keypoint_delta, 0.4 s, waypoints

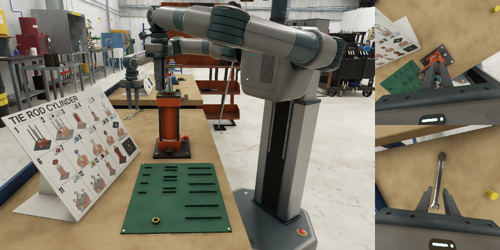R -318 385 1418, 0 100 0, 96 0 -30, 34. L -106 180 977, 0 100 0, 43 0 90, 16. Base. Camera 430, 0 33 94, 100 -1 0

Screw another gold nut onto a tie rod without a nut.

R500500500 L498500501466501514536501485 B500500500
